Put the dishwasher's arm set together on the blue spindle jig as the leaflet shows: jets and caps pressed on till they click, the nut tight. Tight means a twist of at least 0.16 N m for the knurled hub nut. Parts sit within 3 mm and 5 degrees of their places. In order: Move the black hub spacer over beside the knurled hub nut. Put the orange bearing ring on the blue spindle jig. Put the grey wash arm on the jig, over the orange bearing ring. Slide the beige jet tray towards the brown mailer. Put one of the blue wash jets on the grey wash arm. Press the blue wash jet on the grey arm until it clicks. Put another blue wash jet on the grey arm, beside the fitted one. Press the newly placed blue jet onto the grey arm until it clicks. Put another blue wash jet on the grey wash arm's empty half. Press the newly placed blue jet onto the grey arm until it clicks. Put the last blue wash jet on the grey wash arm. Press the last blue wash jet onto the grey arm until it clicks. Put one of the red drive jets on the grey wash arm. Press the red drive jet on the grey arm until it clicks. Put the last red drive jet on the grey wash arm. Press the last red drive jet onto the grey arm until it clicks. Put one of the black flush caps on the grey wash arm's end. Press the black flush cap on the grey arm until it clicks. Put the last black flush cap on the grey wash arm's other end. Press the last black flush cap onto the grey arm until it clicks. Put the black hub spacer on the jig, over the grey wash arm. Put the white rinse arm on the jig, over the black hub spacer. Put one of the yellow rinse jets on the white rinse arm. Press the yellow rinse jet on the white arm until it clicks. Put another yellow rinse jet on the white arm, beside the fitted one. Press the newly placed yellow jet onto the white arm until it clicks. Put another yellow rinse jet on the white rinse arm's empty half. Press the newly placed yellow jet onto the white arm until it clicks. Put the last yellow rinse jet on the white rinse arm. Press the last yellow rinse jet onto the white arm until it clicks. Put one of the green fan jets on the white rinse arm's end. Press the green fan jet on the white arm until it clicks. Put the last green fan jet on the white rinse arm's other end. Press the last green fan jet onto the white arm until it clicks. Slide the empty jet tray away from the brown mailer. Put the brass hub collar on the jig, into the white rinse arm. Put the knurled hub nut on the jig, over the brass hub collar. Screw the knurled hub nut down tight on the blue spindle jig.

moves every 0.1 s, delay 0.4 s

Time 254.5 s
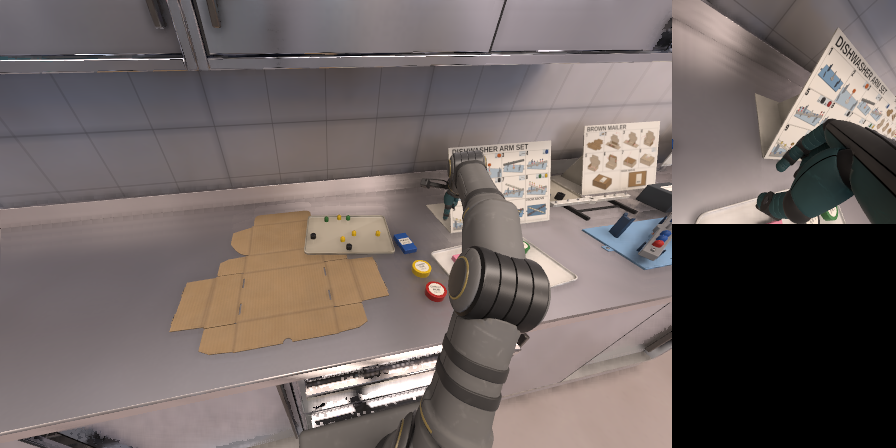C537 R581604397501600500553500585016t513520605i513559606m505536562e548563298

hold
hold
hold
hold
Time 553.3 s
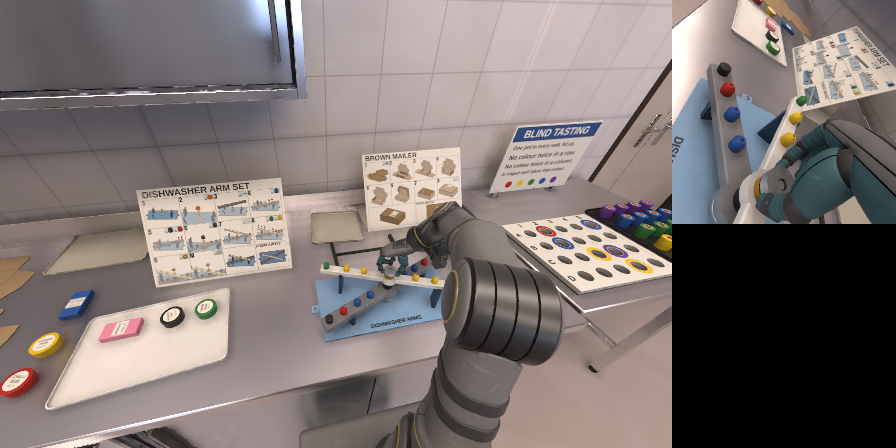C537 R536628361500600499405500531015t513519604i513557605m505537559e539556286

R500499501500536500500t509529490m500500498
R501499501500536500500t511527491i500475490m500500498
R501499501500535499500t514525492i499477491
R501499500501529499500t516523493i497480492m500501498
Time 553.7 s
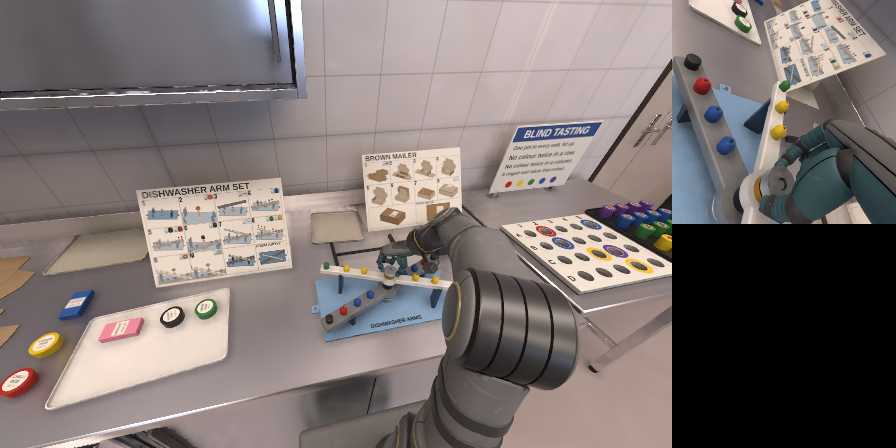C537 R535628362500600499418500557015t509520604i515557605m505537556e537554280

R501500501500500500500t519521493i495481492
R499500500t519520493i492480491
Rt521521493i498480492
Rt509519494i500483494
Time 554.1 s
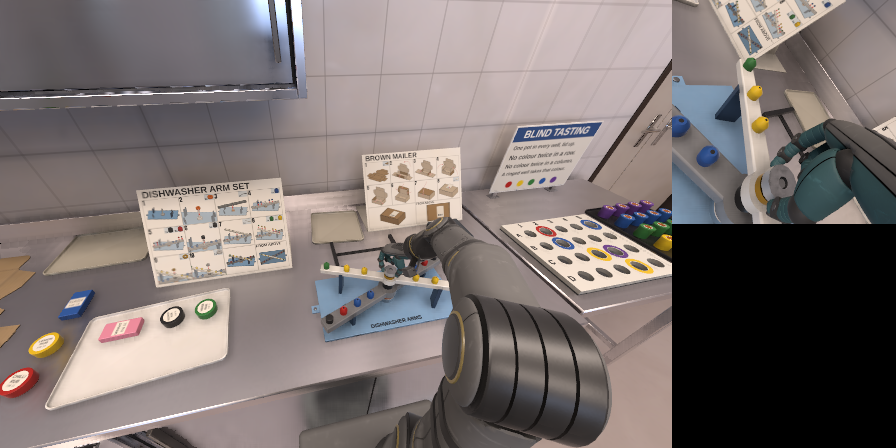C537 R536628362499600499452501588011t503522603i524553605m505537554e533552269

Rt499509498i501486495
Rt491505499i501486495
R507499501500502500500t490498501i501491497
R507499501500505500500t491495502i501495499
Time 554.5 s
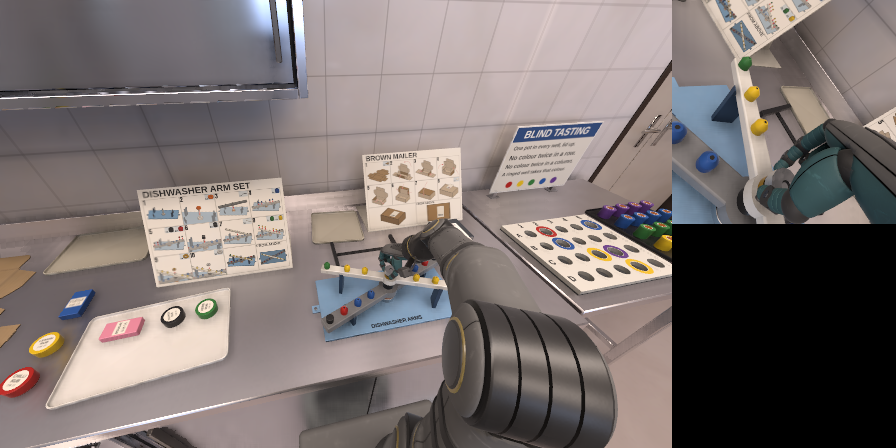C537 R535628362499600499448501585001t523532601i514552604m505538552e534552271

R507499501500507500500t491492502i500498499
R507499501500509499500t491491503i499500500m500500501
R506499501500507499500t492492502i499501500m500500502
Rt495496501m500499503
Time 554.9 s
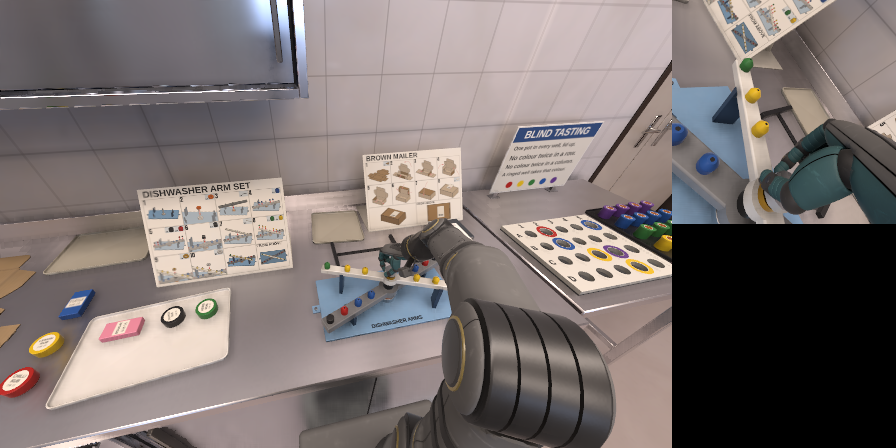C537 R535628362499600499448501585000t523534601i513552604m505538552e534552271

Rt498501499i500497499m500500501
R505500502t499504499i500494499
Rt499509498i500491498m500500499
Rt500514496i501485496m500500499
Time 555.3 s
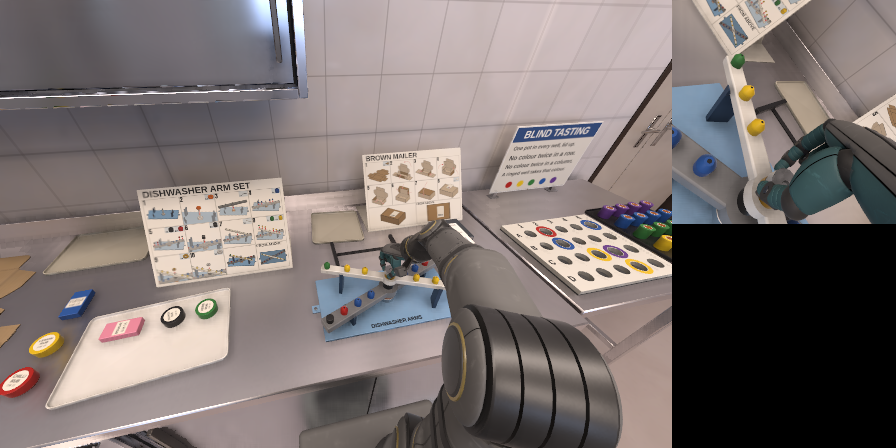C537 R535628362499600498456501590009t518525603i514556605m505538553e533552270

R505500501500501500500t500515495i501484495
R505500502500504500500t500513495i501485495m500500499
R505500502500507500500t499510497i501487496
R505500501500508499500t498507498i500489497
R505500501500508499500t498505498i500491497
Rt499503499i500493498
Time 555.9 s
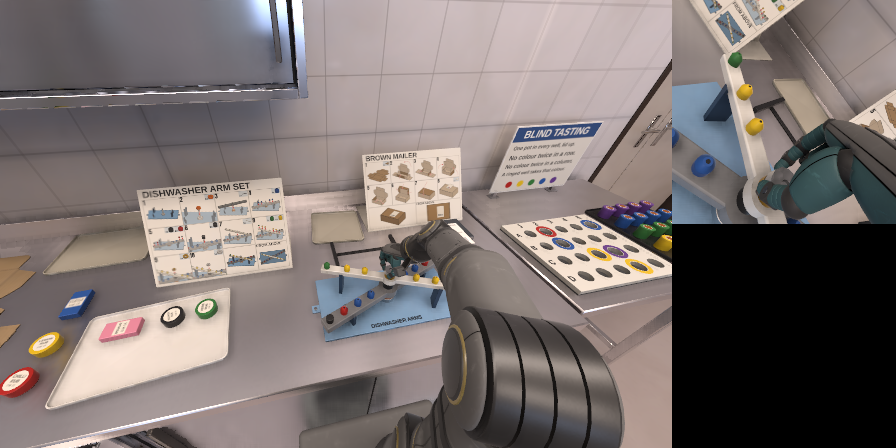C537 R535628362499600499457501590007t519527603i514556605m505538554e533552269

R506500501500503500500i499494498
Rt499502500i499495499
Rt500505499i500493498
Rt500506498i500491498
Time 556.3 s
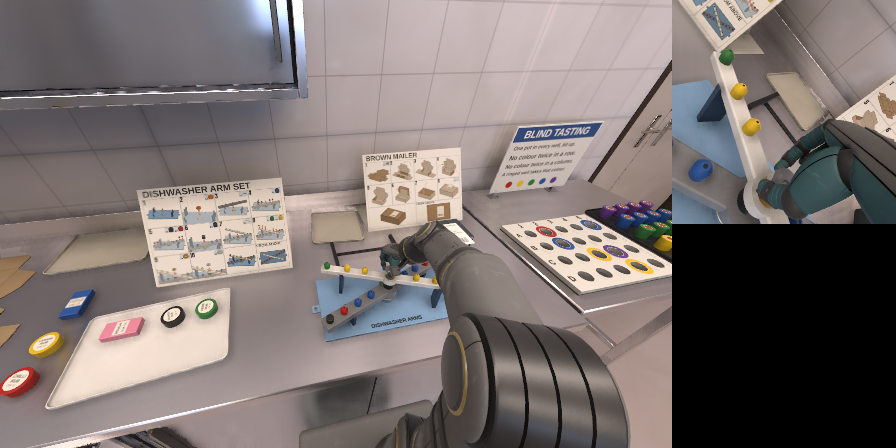C537 R535628362499600499465501594007t519527603i514556605m505537553e532552268

hold
R505500501500503499500
R506500501500505499500i500492498
R506500501500508499500t500504499
R506500501500509500500
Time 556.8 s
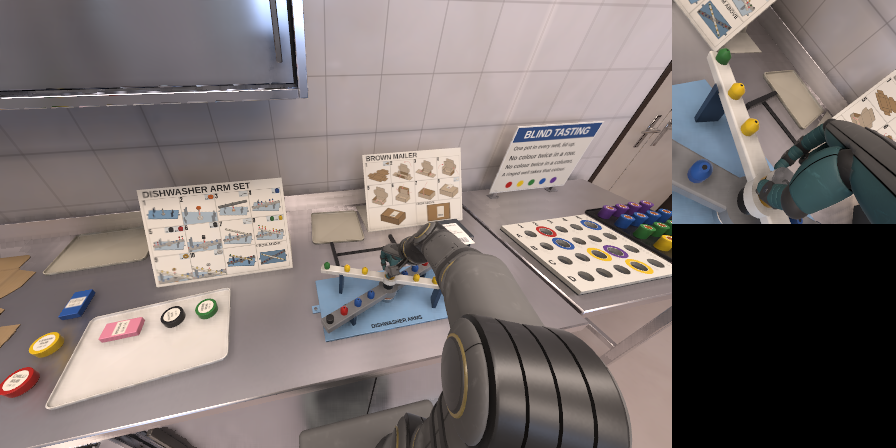C537 R535628362498600499466501594007t519527603i514556605m505537553e532552268

R506500501500508500500
Ri499493498
R506500501t499503499
hold
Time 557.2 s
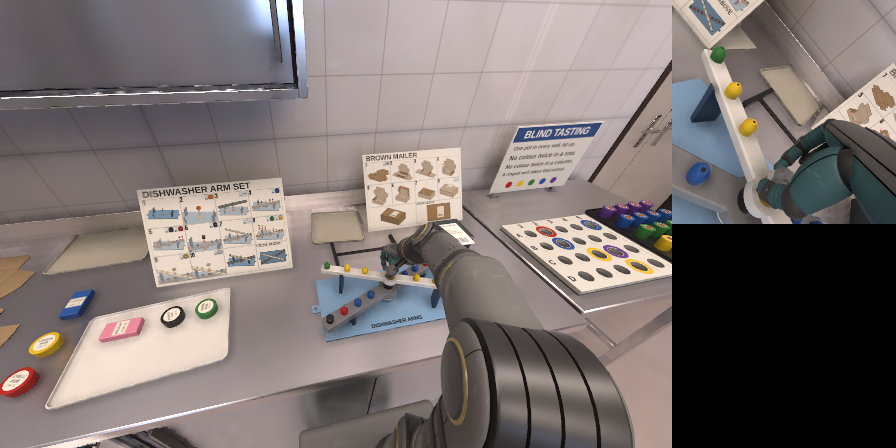C537 R535628362499600499472501596007t520528603i515556605m505537553e532552267

hold
R510500503500500498500t500502499i500496499
R513500504501500497500t500501500i500499500
R513500504501501498500t500499500i500501500
R512500503501498499500i499502500
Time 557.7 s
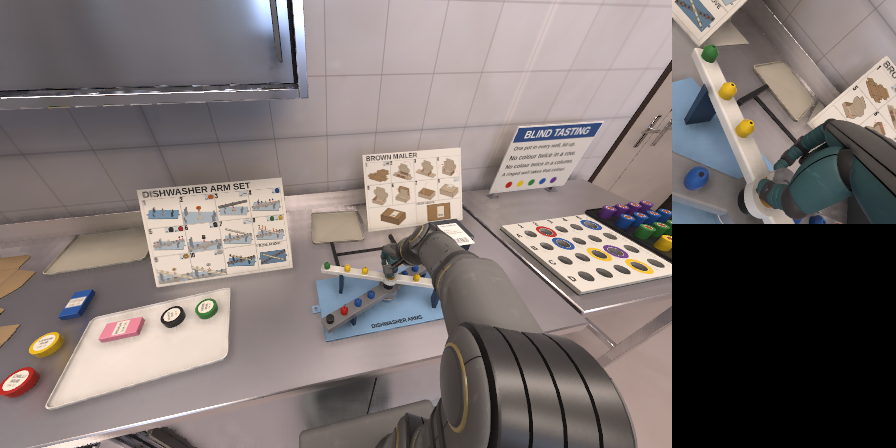C537 R535628362498600499477501597007t519528603i515555605m505537553e532552266

R510500502500481499500t497499500i499501500
R505500501499461499500t495499500i500500499
R504500502499445499500t493494501i499503500m500500502
R503500502500437500500t491489501i498506499m500500505
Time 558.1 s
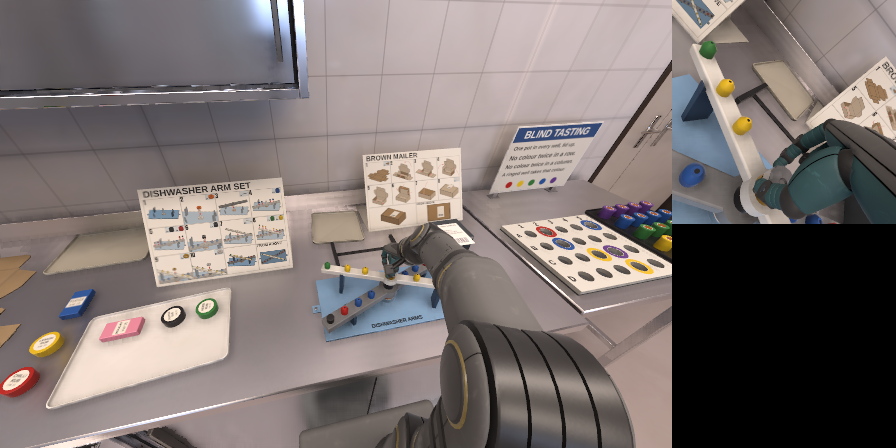C537 R537627363500600500476500597011t524525603i516559606m505537553e532552267

R501501501500434501500t489488501i498506500
R500500500500434501500t491499501i498502500m500499508
R501500500499434501500t496507500i500494500m500499505
R501500500499436501500t501521496i502481497m500500502
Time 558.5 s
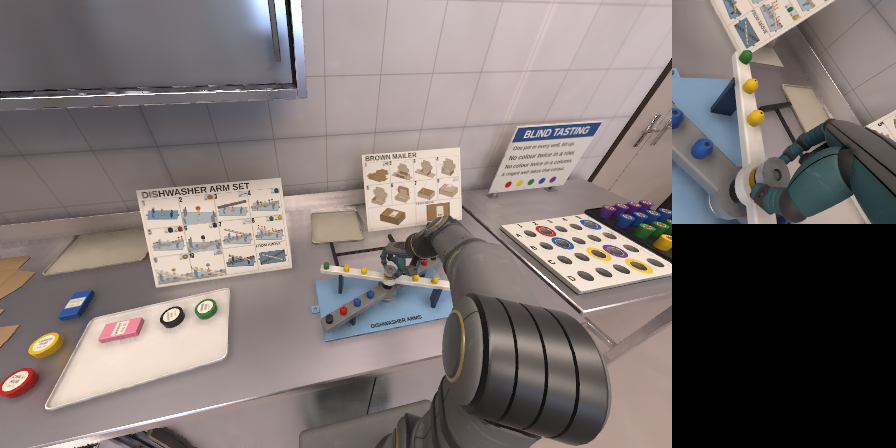C537 R537627363502600499430502572020t519519604i514564605m505537555e535553276

R500501501499454501500t501504500i500497500m500500501
R501501500499475500500t501504499i501493499
Rt501513496i502482496m500500499
Rt502525491i504471491m500500497
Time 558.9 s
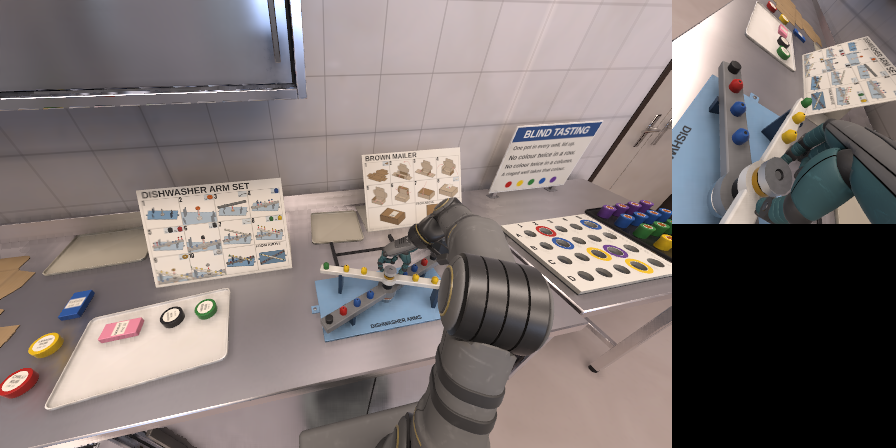C537 R537627363501600500401501512020t512518604i513565605m505536561e539557289

Rt502525490i504470490
R501500500500500500500t502526490i504470489m500500497
Rm500500497
Rt502523491i504473491
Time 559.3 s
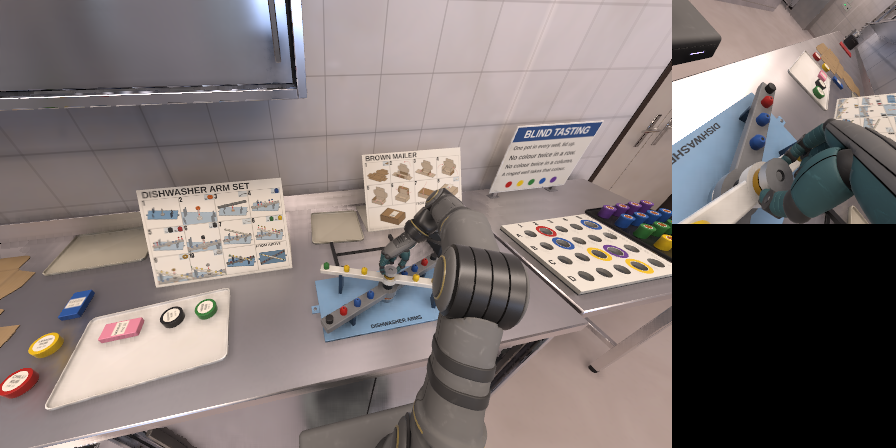C537 R537628363501600500402501481014t513523603i513563605m505537561e542562298

R501500500500506500500t503525490i505472490m500500497
R501500500500517500500
R501500500500527500500m500500498
R501500500500533500500
R501500500500536500500t505526490i501470489m500501498
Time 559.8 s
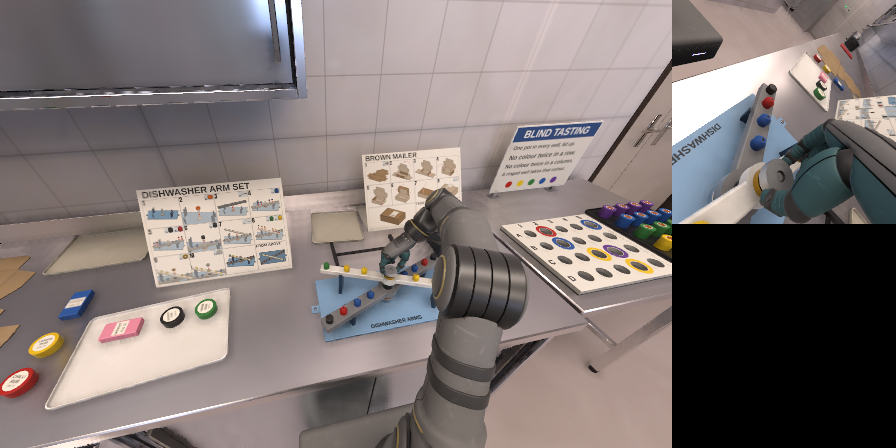C537 R537628363501600500402501480013t512524604i512562605m505537557e542562298

R501500500500537500500t507526489
R501500501501537500500t510526489
R501499500501536500500t512526489
R501499501501536500500t514526489i495471488
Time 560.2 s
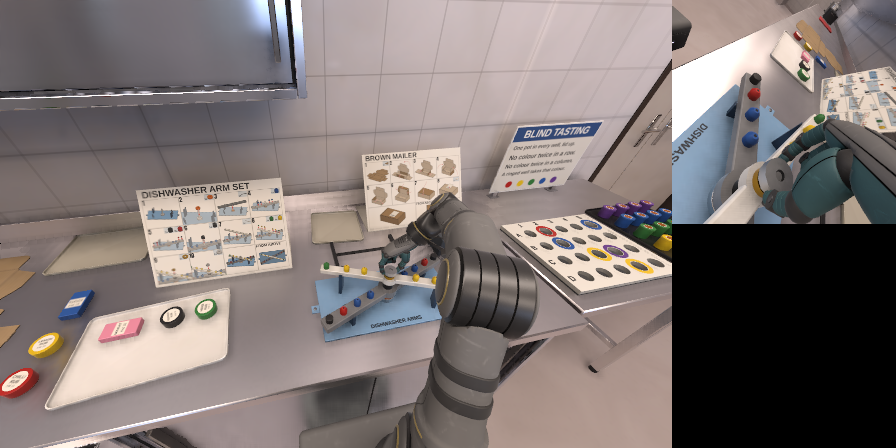C537 R537628363501600500400501504012t509524603i516562605m505537554e541559293

R502499501500537500500t517526489
R502499502500534500500t520526489i494471487
R501500500500491500500t523526489
R499500497t512522491i497474489
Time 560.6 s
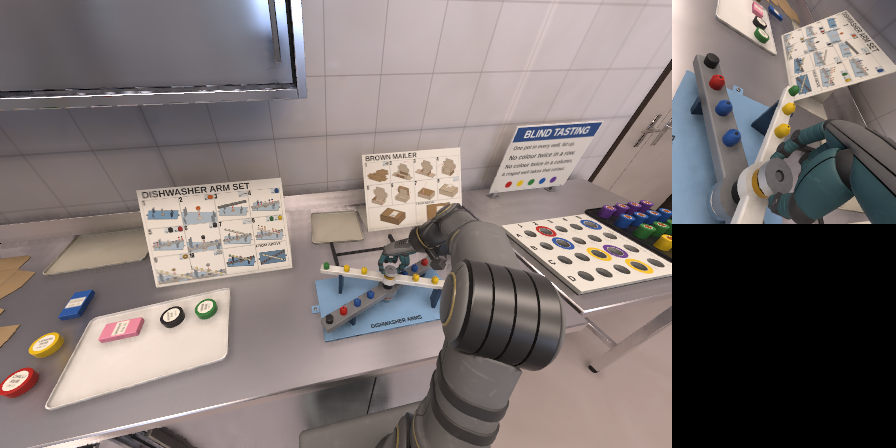C537 R537628363500600500411500545010t504526602i523559605m505538553e538555284

R499500497500481500500
hold
hold
R499500495499501500500i488478491
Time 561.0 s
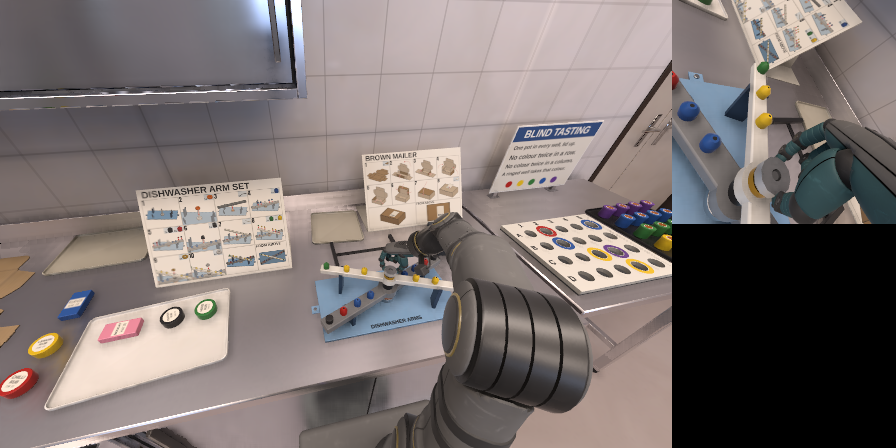C537 R537628363500600500427500569008t503528602i519559605m505538553e536554277

R499499495499504500500
R499499495500507500500
R500499498500508500500t514520493i495475490
Rt515518494i497476491
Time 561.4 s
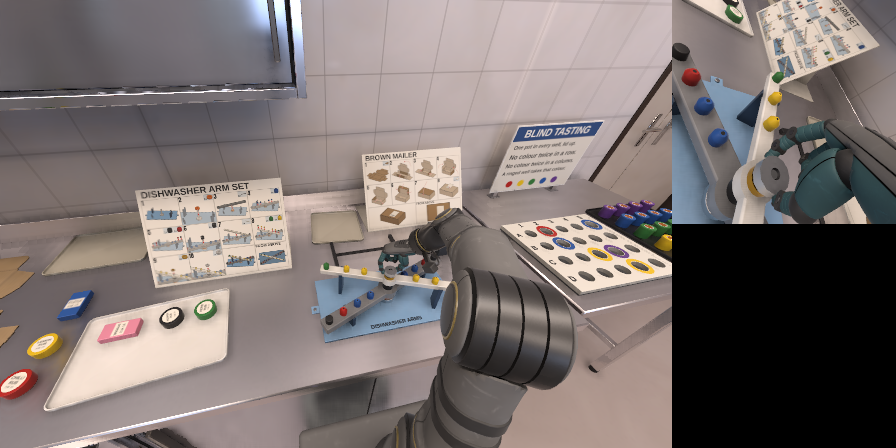C537 R537628363500600500418500557005t503529601i529556605m505538553e537554280

Rt516516495i497478492
Rt515515496i496480493
Rt515514497i496481494
R501499499t515513497i498481494
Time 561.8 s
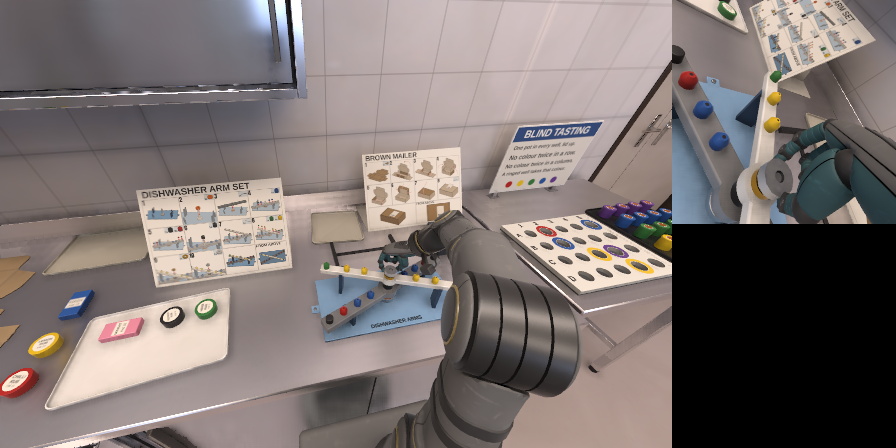C537 R537628362499600500422500563006t498530600i519558605m505538553e536554279

Rt515512498i499483495
R501499499500503499500t515510499i499485496
R501499499500505499500t515509499i499486496
R502499499500508499500
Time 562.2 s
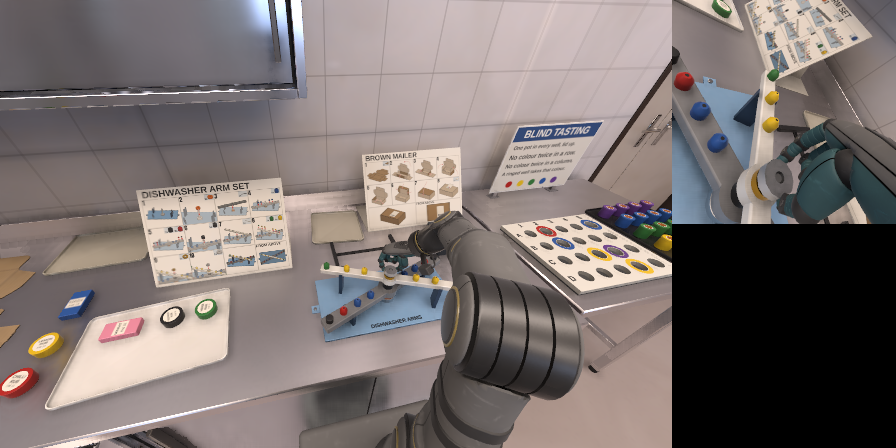C537 R537628362499600499423500563008t498528601i516559605m505538553e536554279

R502500499500509500500
R501500499500508500500t514511498i500485496
Rt514513497i500483495
R501499499t514514496i500482494
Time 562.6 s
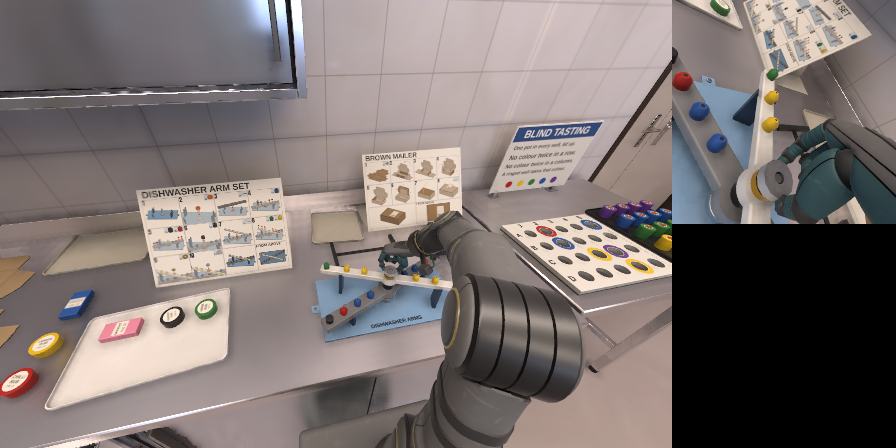C537 R537628362500600499424500566009t499527601i515559605m505538553e536554278

Rt514515496i500481494
hold
Rt514515496
R501499498500502500500
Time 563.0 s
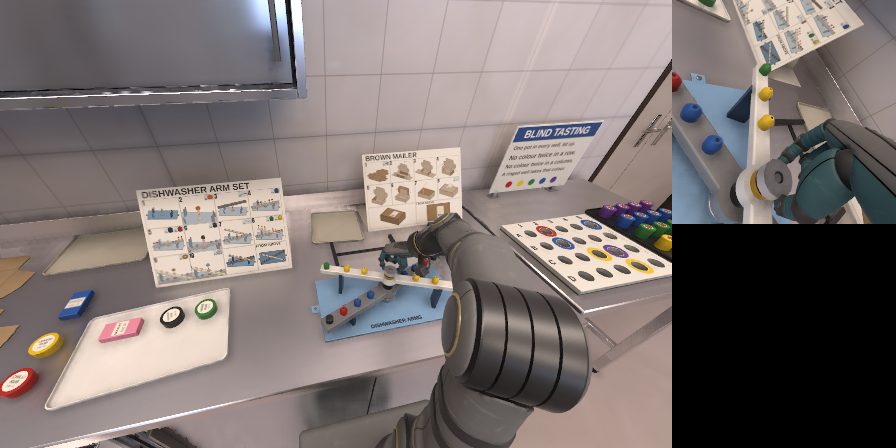C537 R537628363500600499429500571009t499527601i516559605m505538553e535553277

R501499498500504500500
R501499499500507500500
R501499499500509499500
R501499499500509499500
Rt514513497i499482494
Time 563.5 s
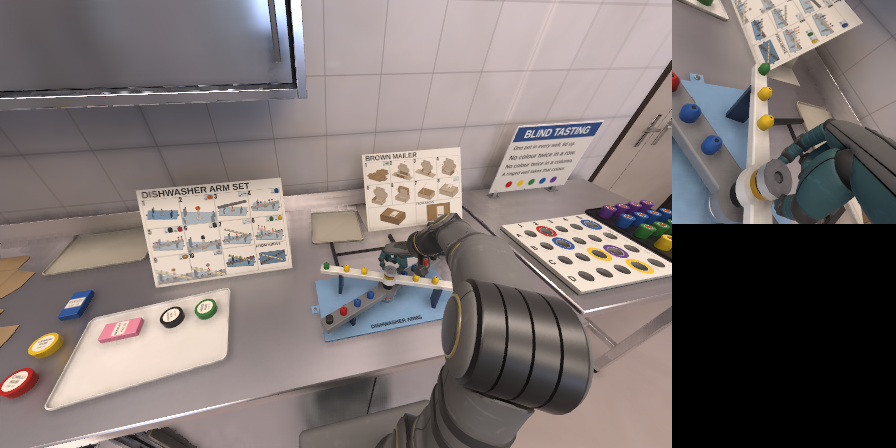C537 R537628362500600499430500572008t499528601i516559605m505538553e535553276

R501499498500504500500
hold
hold
hold
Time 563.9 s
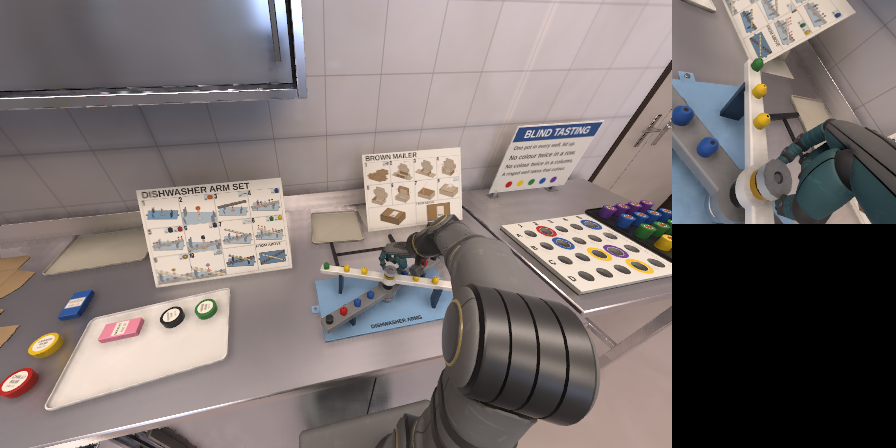C537 R537628363500600499437501577008t499528601i516559605m505538553e535553274

Rt515512498i501483495
hold
Rt512509498i502485496
hold
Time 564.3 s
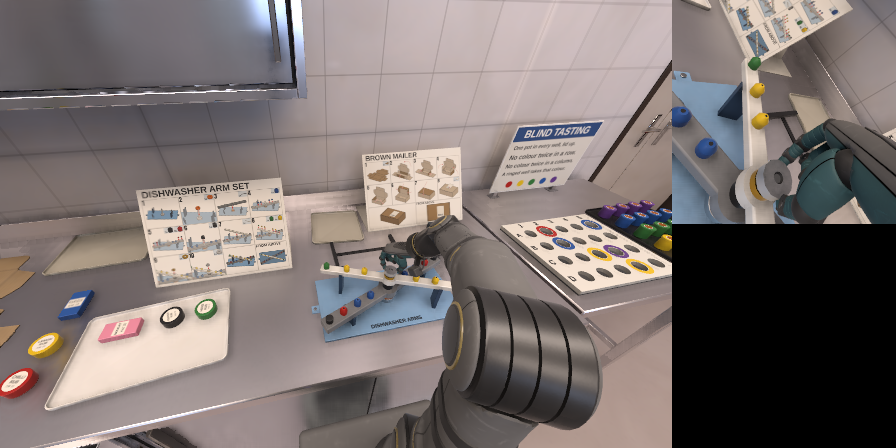C537 R537628363500600500438500578007t500529601i514559605m505538553e535553274

hold
R500499499500500500500
hold
Rt511512497i501482495
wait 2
R497500496
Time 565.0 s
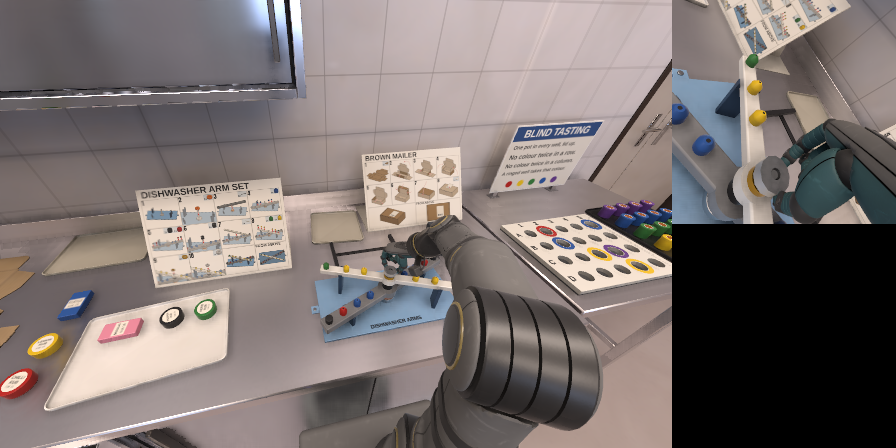C537 R537628363500600500438500579007t502529601i514559605m505538553e534553274

R496500495500499500500t509504500i502491498m500500502
R494500495t509489503i501504501m500499506
R493500494t507479503i500513501
R492500494t508478502i500514500m500500505
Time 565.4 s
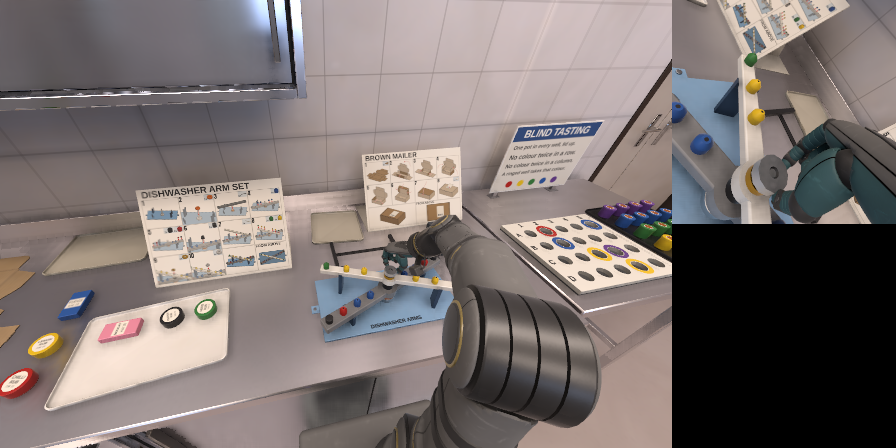C537 R538628363500600500439500579005t504530602i512557605m505538553e534553274

R494497496t508481500i500513499m500500505
R497490499t503492500i500505500
R499480499t501498500i500501500
R499466496i500498500
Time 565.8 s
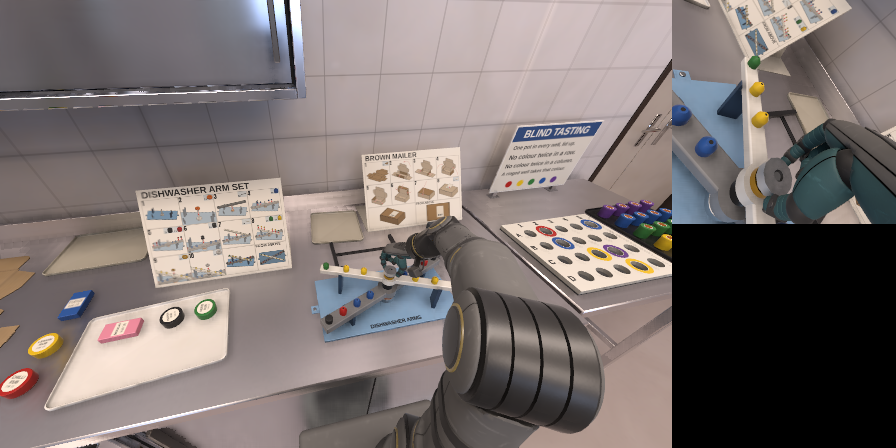C537 R536628362500600500438500578026t510513605i512568606m505537559e534553274

R499455489
R499450478t500501500
R499450468
R499454461
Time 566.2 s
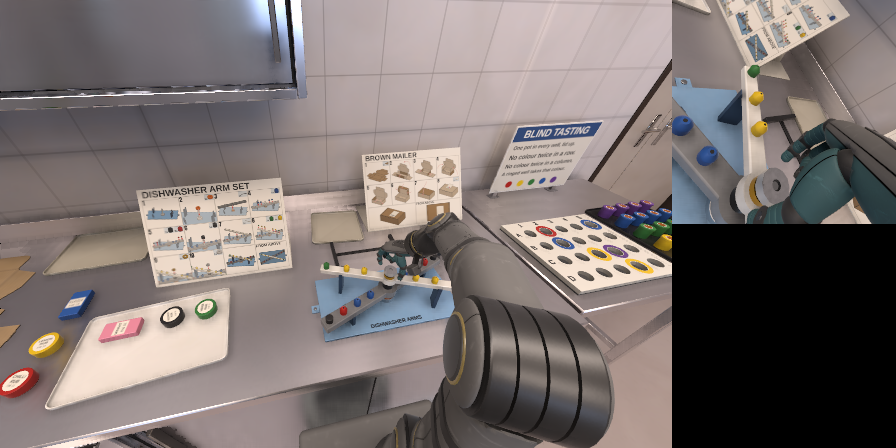C537 R535622361500600500438500578036t513506605i513572605m505537562e533553271

R498458460499500500500
R498466466
R499474475
R500485486
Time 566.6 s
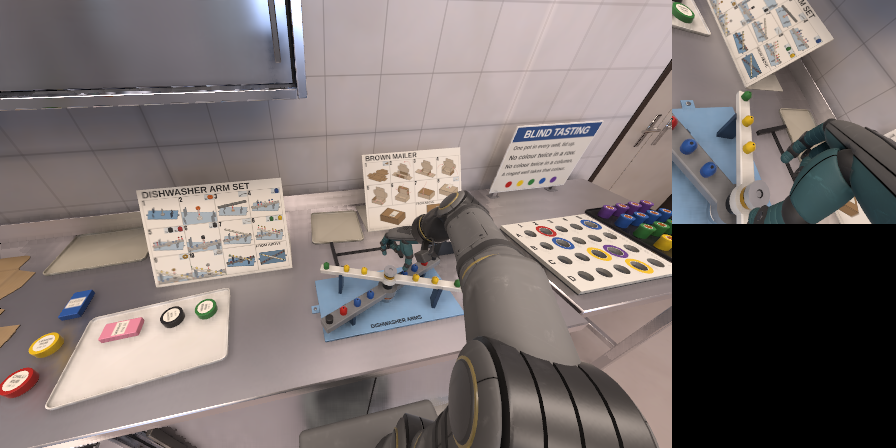C537 R535606352500600501438500578035t513507604i513571605m505537562e530553259

hold
hold
hold
hold
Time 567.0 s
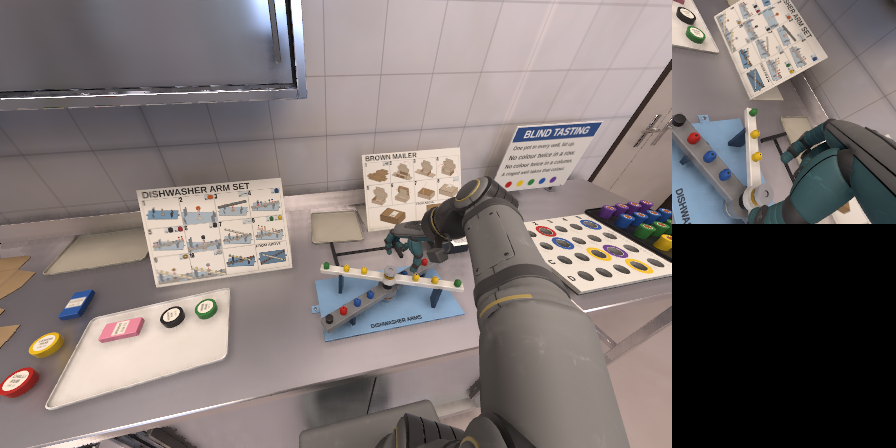C537 R534596343500600500438500579035t513507604i513571605m505537562e528554251

hold
hold
R500500502
hold
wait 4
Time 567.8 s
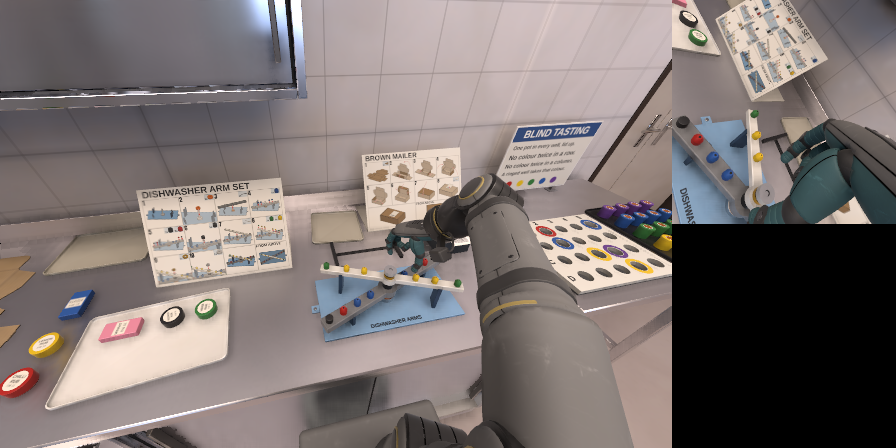C537 R534595342500600500438500578035t513507604i513571605m505537562e528554250

hold
hold
hold
hold
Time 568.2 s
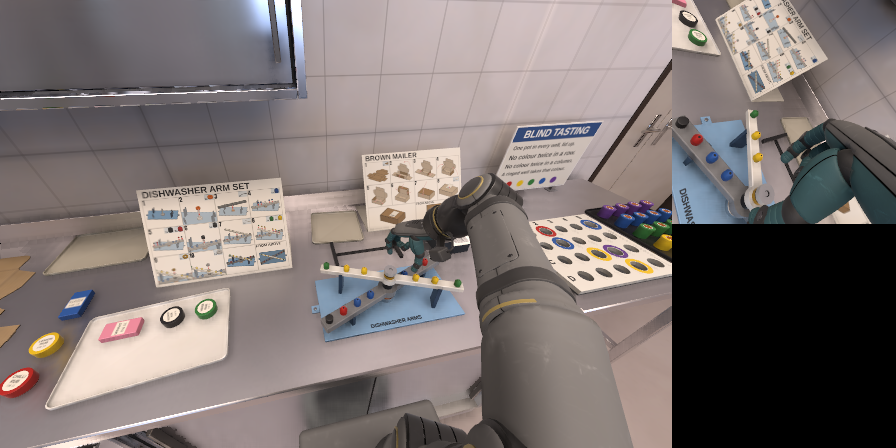C537 R534595342500600500438500578035t513507604i513571605m505537562e528554250

hold
hold
hold
hold
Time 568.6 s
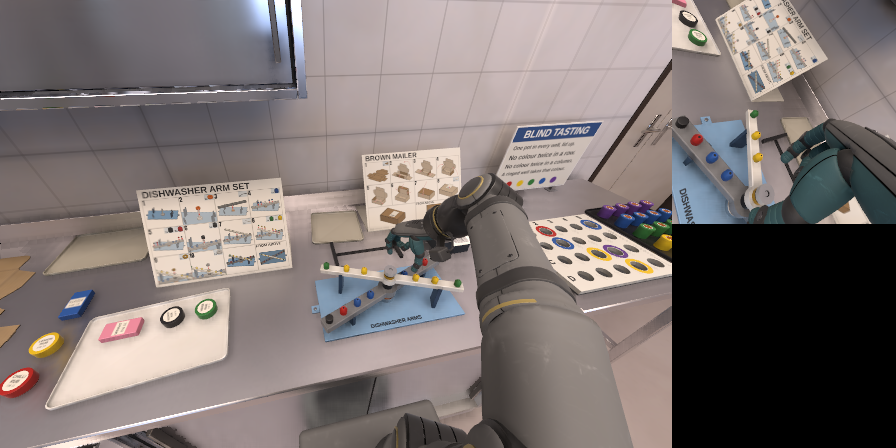C537 R534595342500600500438500578035t513507604i513571605m505537562e528554250

done
